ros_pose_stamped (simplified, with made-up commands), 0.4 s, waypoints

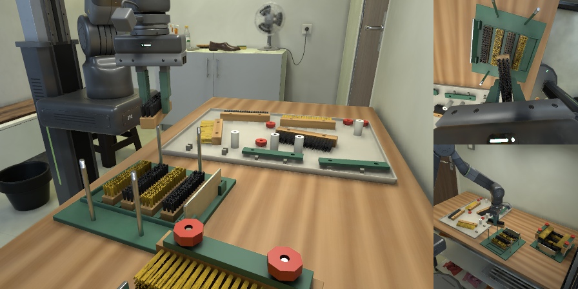R 421 -337 161, 0 0 -100, -97 -23 0, 23. Base. Camera 693 -799 301, -30 88 -38, 95 32 -1
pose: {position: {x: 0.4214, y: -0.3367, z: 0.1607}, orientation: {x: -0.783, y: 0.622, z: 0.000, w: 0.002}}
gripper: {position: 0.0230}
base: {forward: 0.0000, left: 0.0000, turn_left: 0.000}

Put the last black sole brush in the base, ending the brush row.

pose: {position: {x: 0.3618, y: -0.3758, z: 0.1392}, orientation: {x: -0.701, y: 0.713, z: 0.000, w: 0.000}}
gripper: {position: 0.0132}
